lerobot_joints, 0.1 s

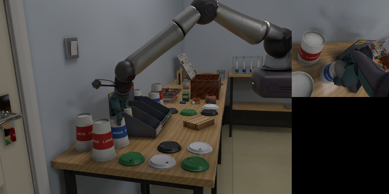R joints -32 68 -3 56 -42 57 105, 675 242 104, 0 0 -100, 65 -76 0, 38, tips 15 11 124, 15 84 125, 6 43 71, -10 40 63, -21 39 56. Torso joints 761. Base. Camera 229 1168 427, 31 -92 -22, -95 -31 -5
{"j1.pos": -32.2, "j2.pos": 67.9, "j3.pos": -2.6, "j4.pos": 56.2, "j5.pos": -41.9, "j6.pos": 56.7, "j7.pos": 104.8, "grip.pos": 39, "thumb_x.pos": 14.9, "thumb_y.pos": 11.0, "thumb_z.pos": 124.0, "index_x.pos": 14.8, "index_y.pos": 84.3, "index_z.pos": 125.4, "middle_x.pos": 6.2, "middle_y.pos": 43.4, "middle_z.pos": 71.2, "ring_x.pos": -9.5, "ring_y.pos": 39.8, "ring_z.pos": 62.8, "little_x.pos": -20.9, "little_y.pos": 39.1, "little_z.pos": 56.3, "t1.pos": 761.3, "forward.pos": 0.0, "left.pos": 0.0, "turn_left.pos": 0.0}

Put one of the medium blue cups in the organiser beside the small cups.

{"j1.pos": -32.1, "j2.pos": 66.2, "j3.pos": -2.5, "j4.pos": 56.9, "j5.pos": -41.6, "j6.pos": 57.4, "j7.pos": 104.0, "grip.pos": 24, "thumb_x.pos": 14.9, "thumb_y.pos": 16.0, "thumb_z.pos": 124.0, "index_x.pos": 15.7, "index_y.pos": 77.4, "index_z.pos": 125.4, "middle_x.pos": 6.2, "middle_y.pos": 43.4, "middle_z.pos": 69.0, "ring_x.pos": -9.5, "ring_y.pos": 39.8, "ring_z.pos": 60.6, "little_x.pos": -20.5, "little_y.pos": 40.1, "little_z.pos": 55.1, "t1.pos": 761.3, "forward.pos": -0.1, "left.pos": 0.0, "turn_left.pos": 0.0}
